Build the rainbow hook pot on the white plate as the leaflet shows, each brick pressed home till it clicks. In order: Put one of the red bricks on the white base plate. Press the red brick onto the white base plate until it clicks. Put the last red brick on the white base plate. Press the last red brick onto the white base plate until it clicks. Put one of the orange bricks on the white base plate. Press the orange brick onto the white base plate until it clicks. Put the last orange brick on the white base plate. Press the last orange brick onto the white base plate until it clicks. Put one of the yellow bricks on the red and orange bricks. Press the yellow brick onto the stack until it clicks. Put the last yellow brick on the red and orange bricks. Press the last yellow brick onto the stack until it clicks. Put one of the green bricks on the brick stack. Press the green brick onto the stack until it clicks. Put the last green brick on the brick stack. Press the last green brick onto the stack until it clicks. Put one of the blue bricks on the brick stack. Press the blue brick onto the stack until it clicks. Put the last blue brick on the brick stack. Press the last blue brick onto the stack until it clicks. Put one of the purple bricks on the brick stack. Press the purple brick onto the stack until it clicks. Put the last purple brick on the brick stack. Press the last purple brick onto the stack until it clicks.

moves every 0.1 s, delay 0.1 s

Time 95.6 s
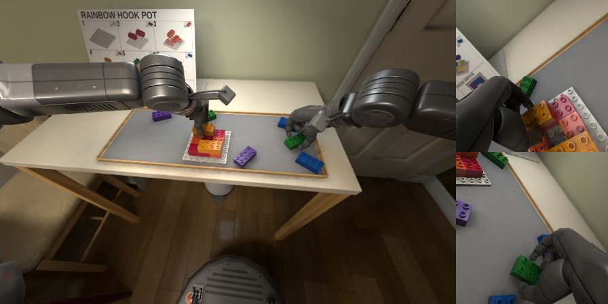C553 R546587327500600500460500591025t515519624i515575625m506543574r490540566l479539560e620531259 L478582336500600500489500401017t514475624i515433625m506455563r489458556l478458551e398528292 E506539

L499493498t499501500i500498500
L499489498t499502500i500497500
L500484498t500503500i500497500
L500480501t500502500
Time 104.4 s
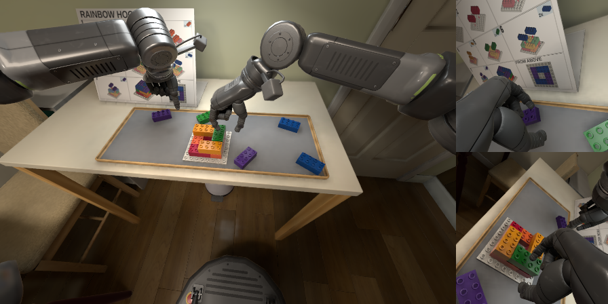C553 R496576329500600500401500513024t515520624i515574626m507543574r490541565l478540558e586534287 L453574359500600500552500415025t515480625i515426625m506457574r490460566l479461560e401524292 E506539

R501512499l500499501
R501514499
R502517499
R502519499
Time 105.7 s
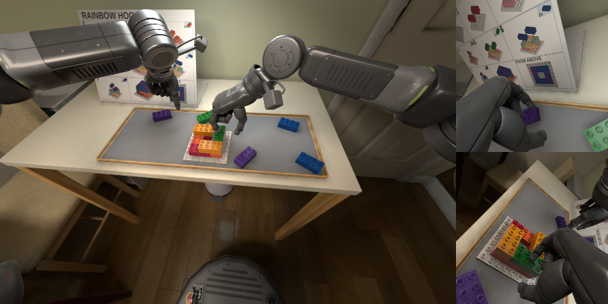C553 R496579330495600501401495513023t515520624i515572624m507543574r490540566l479539559e588538288 L453574360500600500552500415025t515480625i515426625m506457574r490460566l479461560e401525293 E506539

R509503497
R510495497i500506502 L507497499
R506491498 L518495497
R507487496500501498500e501487497 L535498494
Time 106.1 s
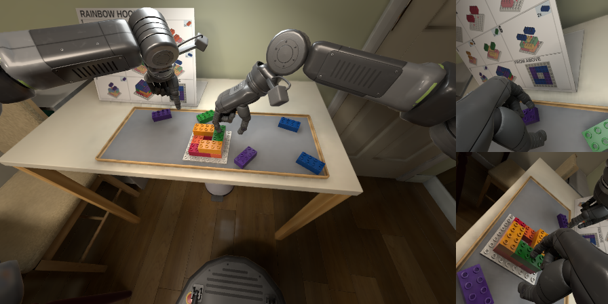C553 R499577329498600500401498513027t515520624i515580627m507543574r490540566l479539559e589537287 L455574359500600500552500415025t515480625i515426625m506457574r490460566l479461560e401524292 E506539

R513485493500504499500i500497499 L550507492
R522486490500512499500i500495499 L551516491e538501518
R528490489500522499500 L540521493
R529494488500530500500 L522518496
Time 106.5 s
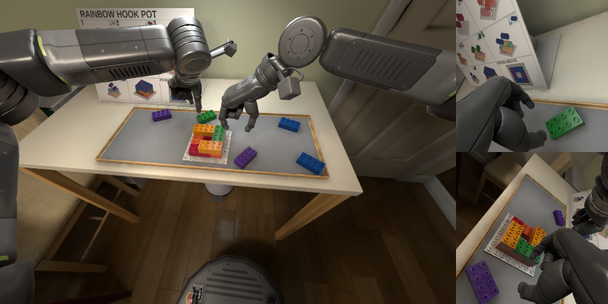C553 R504573327500600500403500523025t515520624i515576626m507543574r490540566l479539559e592532284 L471577357500600500552500415025t515480625i515426625m506457574r490460566l479461560e413524298 E506539

R527496488500534500500 L509511498
R525497489500535500500
R524497490500534500500e515477477
R525498490500534500500
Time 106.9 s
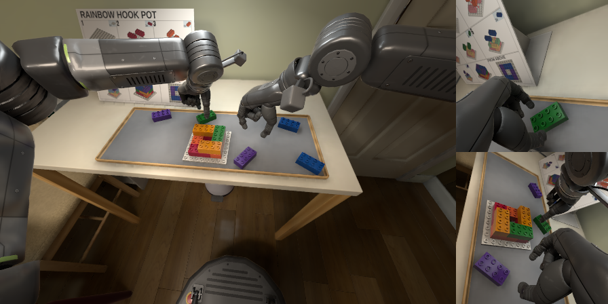C553 R515571323500600500422500563024t515520624i515575626m507543574r490540566l479539559e603524274 L475581357500600500552500415025t515480625i515426625m506457574r490460566l479461560e417525300 E506539

R525498489500534500500
R525499489500534500500
R525500489500534500500
R525501490500534500500
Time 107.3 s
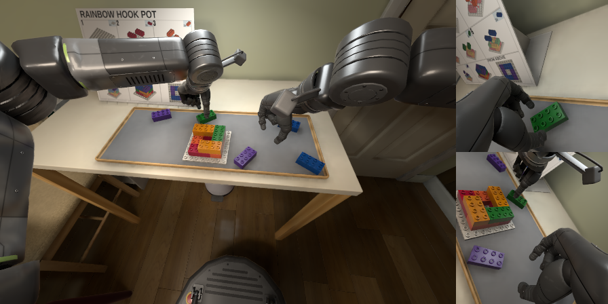C553 R525571319500600500458500591024t515520624i515575626m507543574r490540566l479539559e608517266 L475581357500600500552500415025t515480625i515426625m506457574r490460566l479461560e417525300 E506539

R525501490499534500500e499488493
R525502490499534500500e496487495
R524503489500534500500e494487497
R524505489500534500500e493491500
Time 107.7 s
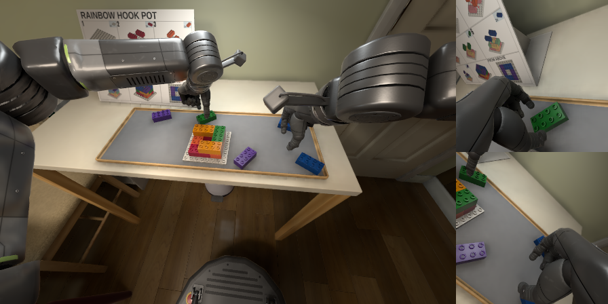C553 R535572315500600500502500600024t515520624i515575626m507543574r490540566l479539559e608513262 L475581357500600500552500415025t515480625i515426625m506457574r490460566l479461560e417525300 E506539

R524505490500534500500e491492502
R524508490499534500500
R526511489500534499500
R524514489500528499500
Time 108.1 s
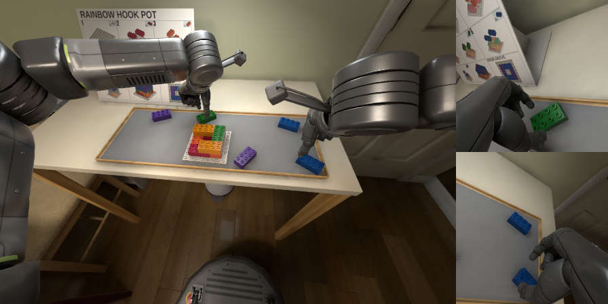C553 R544575312499600500546500589024t515520624i515575626m507543574r490540566l479539559e606509262 L475581357500600500552500415025t515480625i515426625m506457574r490460566l479461560e417525300 E506539

R521517491500519499500
R514515494499509500500
R507508496499503500500
hold
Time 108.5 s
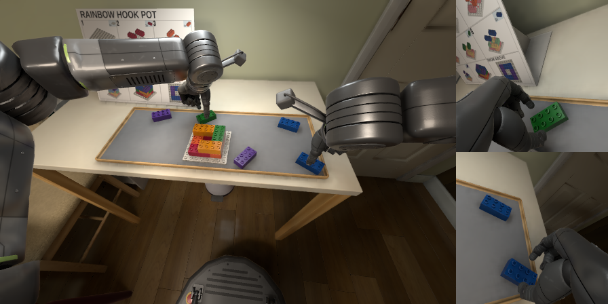C553 R552581309500600500565500576024t515520624i515575626m507543574r490540566l479539559e607511263 L475581357500600500552500415025t515480625i515426625m506457574r490460566l479461560e417525300 E506539

hold
hold
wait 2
R499499500
L499499499
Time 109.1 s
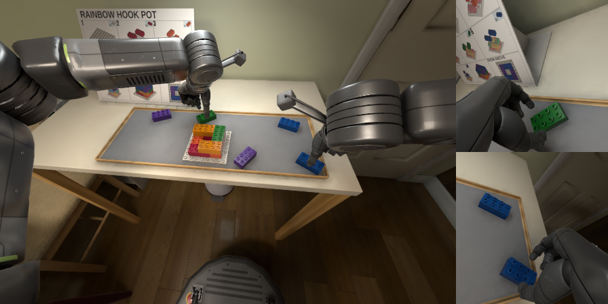C553 R552581309500600500565500576024t515520624i515575626m507543574r490540566l479539559e607512263 L475581357500600500552500415025t515480625i515426625m506457574r490460566l479461560e417525300 E506539

hold
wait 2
L500503500
L500508500500501500500
L500512500
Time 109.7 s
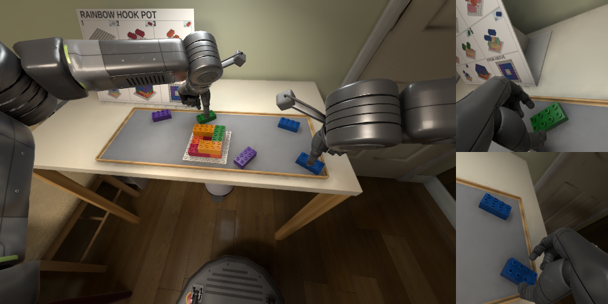C553 R552581309500600500565500576024t515520624i515575626m507543574r490540566l479539559e607512263 L475582357500600500552500415025t515480625i515426625m506457574r490460566l479461560e417526300 E506539

L499512499
L499509499
L500505499
L500502499
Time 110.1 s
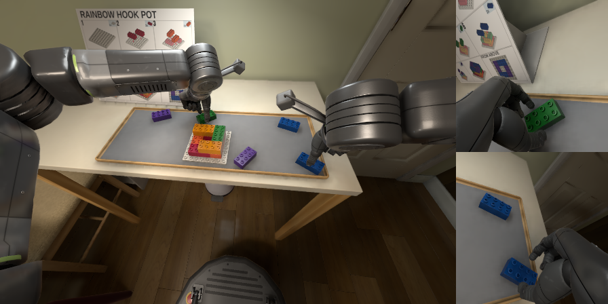C553 R552581309500600499565500576024t515520624i515575626m507543574r490540566l479539559e607512263 L475586357500600500552500414025t515480625i515426625m506457574r490460566l479461560e417528301 E506539

hold
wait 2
Lt500495500i500505500
L500500499
Lt500495500i500505500
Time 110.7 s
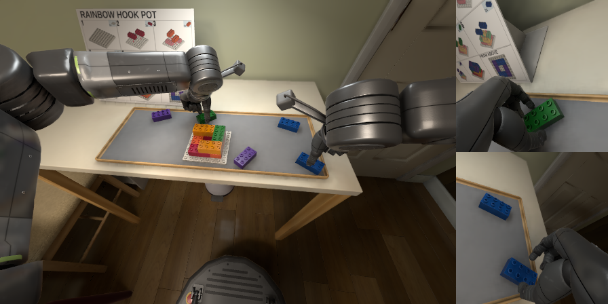C553 R552581309500600499565500576024t515520624i515575626m507543574r490540566l479539559e607512263 L475587357500600500552500414023t515480625i515426625m506457574r490460566l479461560e417528301 E506539

Lt500495500i500505500
Lt500495500i500505500
Lt500499500i500502500
Lt500493498i501507498m500500499r500500499l500500499
L499498499t501487496i502513496m500500497r500500497l500500497
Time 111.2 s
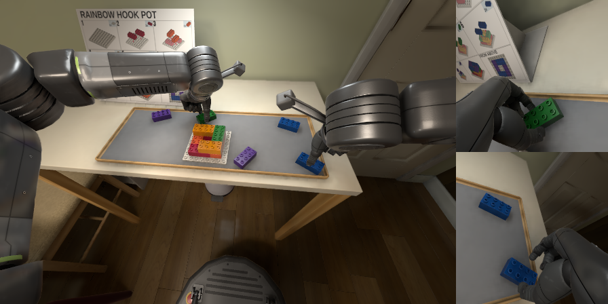C553 R552581309500600500565500576024t515520624i515575626m507543574r490540566l479539559e607512263 L475587357500600500552500414016t515475625i515431626m506457574r490460566l479461560e417529301 E506539

L499489497500502500500t501484495i502516495l501500497
L499479495500506500500i502515496m500500497r500500497
L499475492500517500500t501484496m500500497r500500497l501499497e484487490
Re497497500 L499478490500527500500m500500497
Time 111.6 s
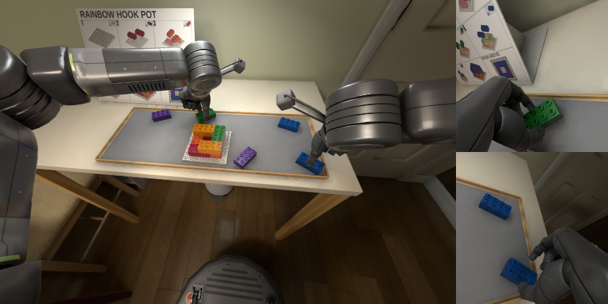C553 R552581309500600499565500576024t515520624i515575626m507543574r490540566l479539559e607512263 L475584356500600500549500413015t515474624i515433625m506456571r490460563l479461557e415527300 E506539

R499499499 L498483488500533500500m500500497r500500497
L499485487500535500500i502515496m500500497r500499497l500500498
L498489486500535500500
L499489486500535500500m500500497r500499497l500500498
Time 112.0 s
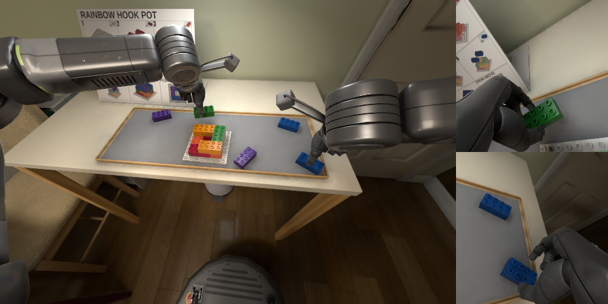C553 R552581309500600500565500576024t515520624i515575626m507543574r490540566l479539559e606511263 L475577352499600500511500401015t515474624i515432625m506456567r490460559l479460554e405525295 E506539

L499490485500534499500
L499491485500535499500
L499492484500535500500m500499498r500499499l500499499e481508488
L499493484500535500500e484506489
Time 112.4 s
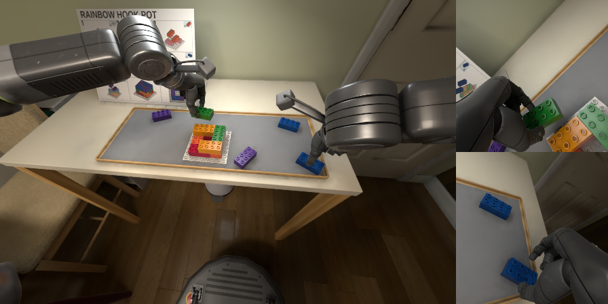C553 R552581309500600499565500576024t515520624i515575626m507543574r490540566l479539559e606511263 L474573347500600500465500406015t515474624i515432625m507456564r490459557l479460552e394529289 E506539

L499493483500535500500
L498495484500535500500r499499499l500499500
L499496483500535500500
L499497483500534500500
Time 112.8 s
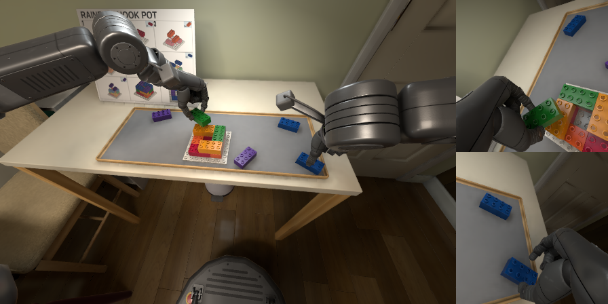C553 R552581309500600499565500576024t515520624i515575626m507543574r490540566l479539559e606511263 L474571341500600500426500433015t515474624i515432625m507455563r490458556l478459551e389532285 E506539

L499498482500535500500
L499498483500535500500
L499500482500536500500e504510506
L499503482500534500500e506508507
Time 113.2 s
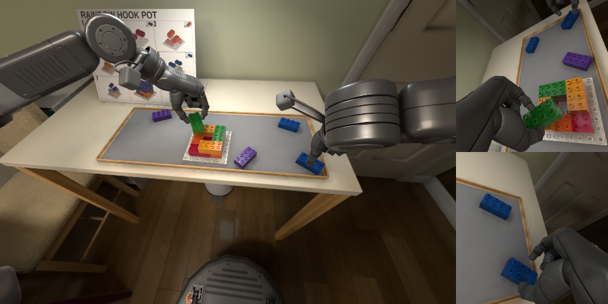C553 R552581309500600499565500576024t515520624i515575626m507543574r490540566l479539559e607511263 L474571334500600500404500472015t515474624i515432625m507455563r489457556l478458551e388537286 E506539

L499507482500527500500e504507505
L499510482500519500500
L499508487500510500500
L499503494
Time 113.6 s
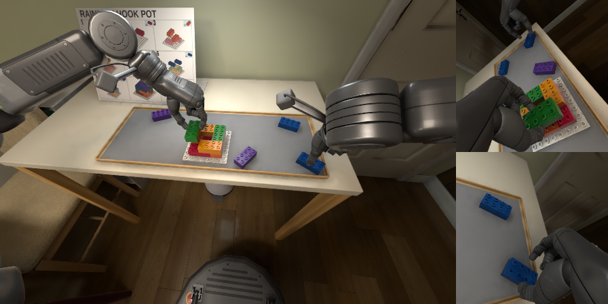C553 R552581309500600499565500576024t515520624i515575626m507543574r490540566l479539559e607511263 L473573327500600500400500510015t515474624i515432625m507455563r489457556l478458551e389539287 E506539

hold
hold
R500504499501500500500 L500504499499500501500
R500509499 L500509500498500501500
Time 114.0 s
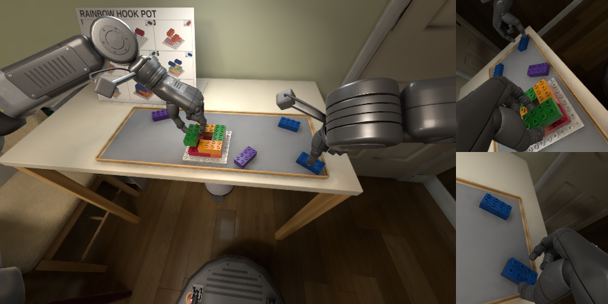C553 R552581309500600500565500576024t515520624i515575626m507543574r490540566l479539559e607511263 L473574326500600500401500513015t515474624i515432625m507455563r489457556l478458551e389540287 E506539

R500512498 L500512500
R500511499 L501510500
R500508499 L501507499
R500505499 L501504500
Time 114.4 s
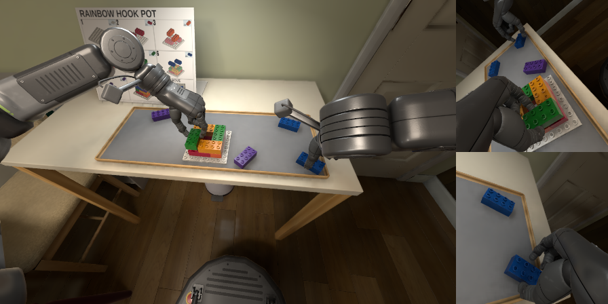C553 R552585308500600500565500576024t515520624i515575626m507543574r490540566l479539559e606512264 L473578326499600498401500513015t515474624i515432625m507455563r489457556l478458551e389542287 E506539

R500503499 L501503500
L501502500
L500502499
hold
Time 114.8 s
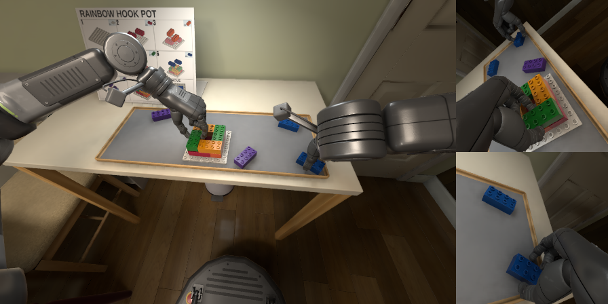C553 R552587308500600500565500576024t515520624i515575626m507543574r490540566l479539559e606513265 L473580327500600498401500513015t515474624i515432625m507455563r489457556l478458551e389543288 E506539

hold
L500504499t501488497i502512497
L500505499t500496499i500504499
L500503499t500501500i500499500
L500500499t500501500i500498500
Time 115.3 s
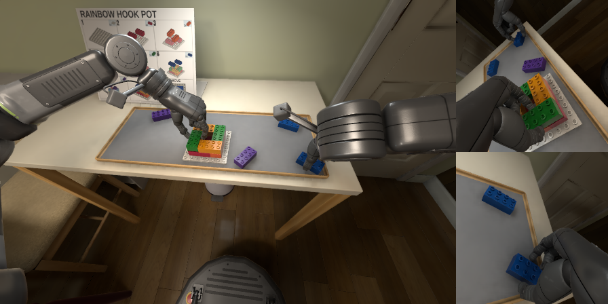C553 R552587309500600500565500576024t515520624i515575626m507543574r490540566l479539559e606514266 L473581327500600499401500513016t515474624i515432625m507455563r489457556l478458551e389543288 E506539

L500497499t500502500i500498500
L500495499t500502500i500498500
L500494498t500504500i500497500
L500492498t500504500m500501502r500501502l500501501
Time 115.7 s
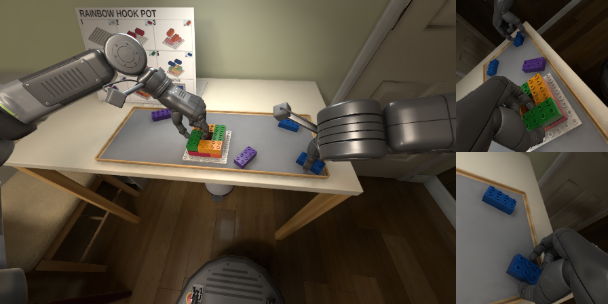C553 R552587308500600500565500576024t515520624i515575626m507543574r490540566l479539559e606513265 L473580327499600498401500513020t515476624i514429625m507455563r489457556l478458551e389543288 E506539

L500486499m500501506r500501504l501502503
L499481499m500502507l501503504
L493483498501500500500m500501507r500501506l501501505e496491495
L485491496502500499500m500500505
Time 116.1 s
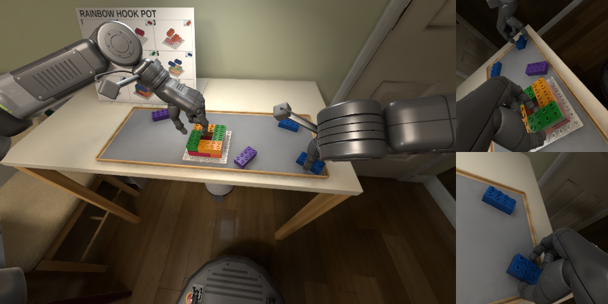C553 R552587308500600500565500576024t515520624i515575626m507543574r490540566l479539559e606513265 L473575326500600498401500513023t515480624i515427625m507457569r490459560l478461554e389541288 E506539

L482499495m500499504r500500503l501501503
L485504495r500500502l500500502
L491506497r500500502l500500502
L497508499
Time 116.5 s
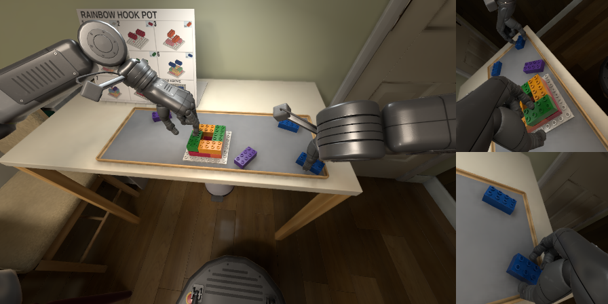C553 R552587309500600500565500576024t515520624i515575626m507543574r490540566l479539559e606514266 L467575325501600500401501513024t515480624i515427625m507457574r490459564l479461558e385541284 E506539

L500511499r500500502
L501512499
L500514499i500499500
L499517499i500498501
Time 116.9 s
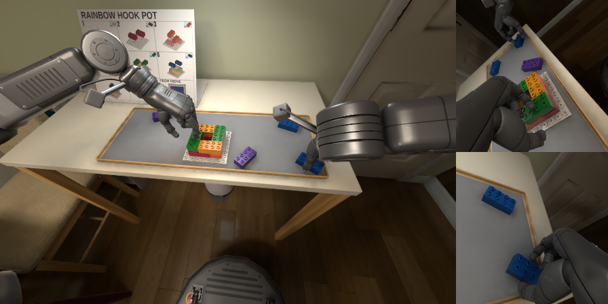C553 R552587309500600500565500576024t515520624i515575626m507543574r490540566l479539559e606514266 L467578326502600501401502513023t515480624i515428624m507457574r490459566l478461559e384543284 E506539

L498518500
L498518499i500496502
hold
L497519499i500494502
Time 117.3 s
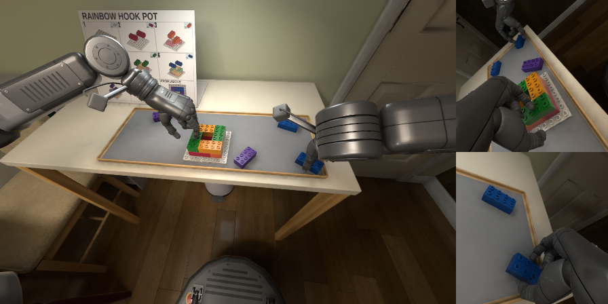C553 R552587309500600500565500576024t515520624i515575626m507543574r490540566l479539559e606514267 L467579326504600501401504513022t515480624i515430624m507457574r490459566l478461559e384544284 E506539

Li500493503
hold
Li500492503
Li500491502
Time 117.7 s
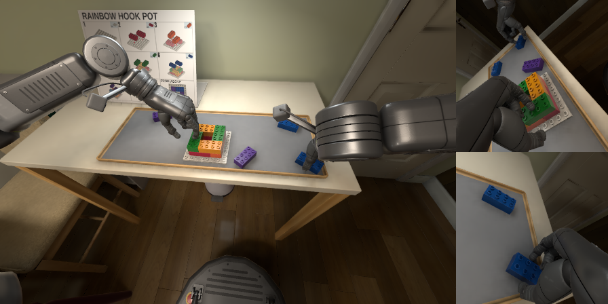C553 R552587309500600500565500576024t515520624i515575626m507543574r490540566l479539559e606514267 L467579326505600501401505513022t515480624i515430625m507457574r490459566l478461559e383545284 E506539

Li501490502
Rt500504500i500494499 L496514499i501490502
L492503500i500489502
R500500501i500494500 L491496500
Rt500503500i500496500 L494491499
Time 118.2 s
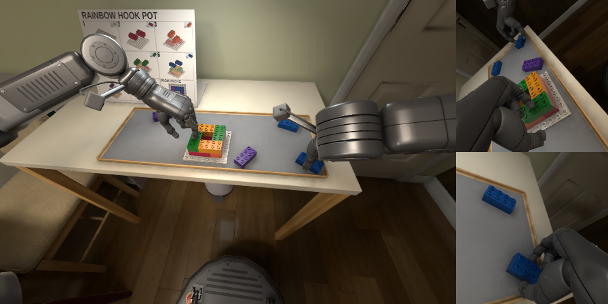C553 R552587309500600500565500576020t515522624i515570625m507543574r490540566l479539559e606514266 L466578326504600500401504513025t515480624i515425626m507456574r490459566l478461559e383544283 E506539

R500498499t500503500i500496500 L496487502501498503500i500498500
Rt500499500 L493484508501494502500i500504499e501488499
Rt500504499i500494499 L489488515500486501500i500507499
Rt501511498i501489497m500500497r500500497l501500498 L487492519500476500500i500506499
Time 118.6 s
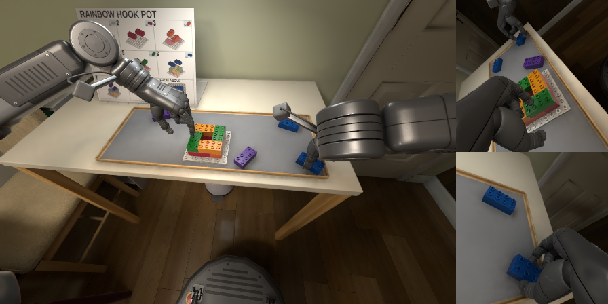C553 R552587309500600500565500576017t515523624i515568626m507543574r490540566l479539559e606514266 L463574327500600500400500510027t515480624i515420626m507456574r490459566l478461559e383542282 E506539

Rt502517496i502486496 L486497520500468500500
Rm500500497r500500497l501501497 L486498520500465500500
R498494500t501516496i502485496m500500497r500500497l501500497 L486498519500465500500i500501500
R495484501m500500497r500500497 L487499518500465500500
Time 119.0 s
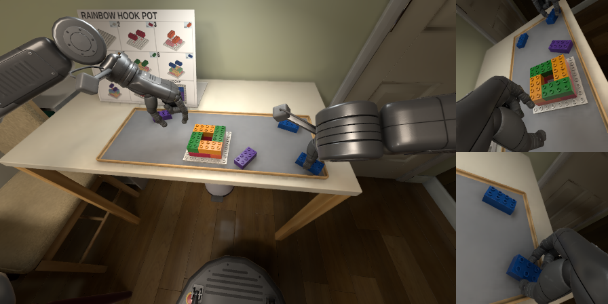C553 R552587309500600500565500576015t515525624i515566625m507544571r490540563l479539557e606514266 L458573335500600500404500472025t515480624i515425626m507456574r490459566l478461559e380541278 E506539

R482475507500497500500m500500497r500500497l500500498 L487499518500465501500e496493494
R465470514500492500500m500500497r500500497l500500498e474483511 L487501518500465501500e498491496
R450472520499487500500e464483518 L488501519500465500500e500492498
R441473523500484500500m500500497r500501497l500501498e459485521 L488501519501465500500
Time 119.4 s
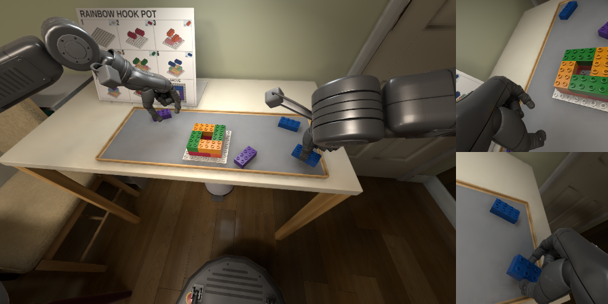C553 R545579311500600500562500578015t515525624i515566625m507544567r491540560l479539554e601509267 L452572342500600499427499432024t515480624i515426626m507456574r490459566l478461559e378537275 E506539

R439480523500482500500e458493523 L488502518501465500500
R437483524500481501500e457496522 L488503518500465500500
R437487525500481501500m500501498r499501499l500501499e456499521 L488503517500465500500
R437491525501482501500 L488505517500465500500
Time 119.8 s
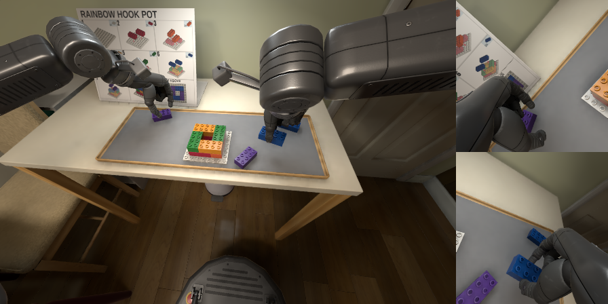C553 R522571321501600499543500590015t515525624i515566625m507544564r491541557l479540552e585505275 L447574350500600500466500406024t515480624i515426626m507456574r490459566l478461559e379535276 E506539

R438496524501482501500 L488506518500464501500
R440502523501484501500r500502499l500501499 L488508518500465500500
R449507521501487500500e459514516 L489510518500470500500
R462512515501493500500e466513512 L489514517500478500500
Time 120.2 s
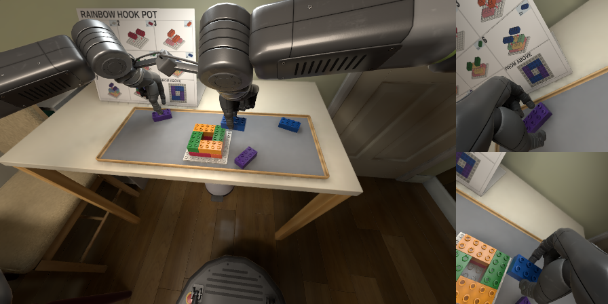C553 R497569331500600499520501598015t515525624i515566625m507545563r490542556l478541551e568508283 L442576358500600500513500401024t515480624i515426626m507456574r490459566l478461559e385533282 E506539

R479511508501497501500e480509507 L491513512500488501500
R492506503e491504503 L496506505
Re497503502 L500501500
L502498499501500500500
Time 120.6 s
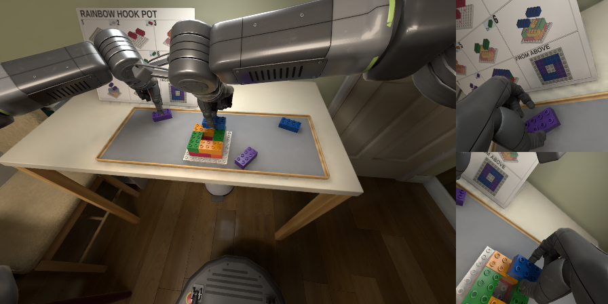C553 R486573335500600500513500599015t515525624i515566625m507545563r490543556l478542551e558511286 L439581363500600499533499406024t515480624i515426626m507456574r490459566l478461559e388534285 E506539

L501499499
hold
hold
hold
